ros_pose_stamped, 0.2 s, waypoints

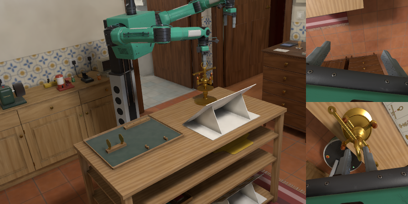R 566 90 290, 1 -1 -100, 62 -78 1, 26. L 624 419 483, 0 0 -100, -77 64 1, 110. Base. Camera 1444 -1738 902, -54 74 -40, 83 55 -10
right_pose: {position: {x: 0.5663, y: 0.0902, z: 0.2900}, orientation: {x: 0.945, y: 0.328, z: 0.002, w: 0.005}}
right_gripper: {position: 0.0257}
left_pose: {position: {x: 0.6237, y: 0.4194, z: 0.4830}, orientation: {x: 0.423, y: -0.906, z: -0.002, w: 0.002}}
left_gripper: {position: 0.1100}
base: {forward: 0.0000, left: 0.0000, turn_left: 0.000}

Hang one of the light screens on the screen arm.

right_pose: {position: {x: 0.5653, y: 0.0862, z: 0.3105}, orientation: {x: 0.945, y: 0.328, z: 0.003, w: 0.005}}
left_pose: {position: {x: 0.6234, y: 0.4196, z: 0.4831}, orientation: {x: 0.423, y: -0.906, z: -0.002, w: 0.002}}
base: {forward: 0.0002, left: 0.0000, turn_left: 0.000}
